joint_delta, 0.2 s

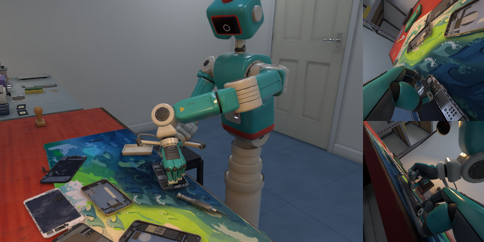R joints 45 -3 -55 80 -12 -30 39, 434 148 762, 53 41 -74, 58 46 67, 0, tips 14 29 53, 11 32 82, 4 29 49, -6 27 43, -15 25 40. L joints 101 28 -109 62 65 -87 113, 474 225 760, 0 0 -100, -27 -96 0, 0, tips 12 -27 73, 13 -34 73, 4 -29 45, -7 -27 40, -14 -26 36. Torso joints 208. Camera 745 728 1108, -49 -81 -31, -85 52 -1

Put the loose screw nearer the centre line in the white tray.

R499499500495498502500500t500500500i501495498m500500500r500500500l500500500 L498493503488504493505500t501496498i500505498m500500500r500500500l500500500
